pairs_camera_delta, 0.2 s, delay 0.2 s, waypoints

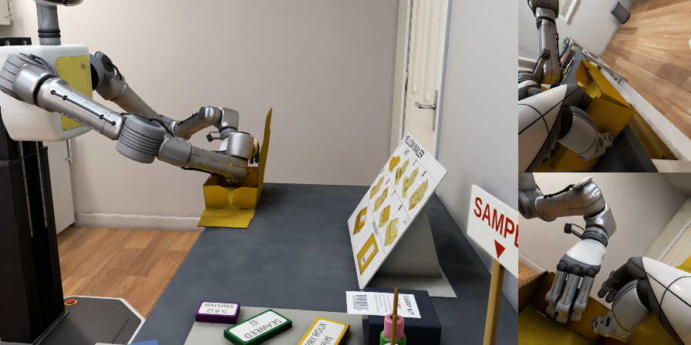R -39 -23 1742, 9 67 73, 13 -74 66, 32, tips 15 26 134, 25 74 136, 6 75 135, -11 76 131. L -84 25 1790, 34 93 14, 20 -22 96, 3, tips 18 -45 131, 25 -65 134, 6 -64 134, -12 -64 131. Base. Camera 1275, -1 -97 -26

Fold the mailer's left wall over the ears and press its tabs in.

R: position x=-1 y=+0 z=+0 grip=+1 thumb thumb_x=+0 thumb_y=+1 thumb_z=+0 index index_x=+0 index_y=+0 index_z=+0 middle middle_x=+0 middle_y=+0 middle_z=+0 ring ring_x=+0 ring_y=+0 ring_z=+0 | L: position x=+0 y=+0 z=+0 rotation rx=-2.9 ry=+1.3 rz=-0.8 grip=-3 thumb thumb_x=+3 thumb_y=-31 thumb_z=-17 index index_x=-4 index_y=+24 index_z=-10 middle middle_x=+0 middle_y=+12 middle_z=-5 ring ring_x=+0 ring_y=+7 ring_z=-2 | base forward=+0 left=+0 turn_left=+0.0
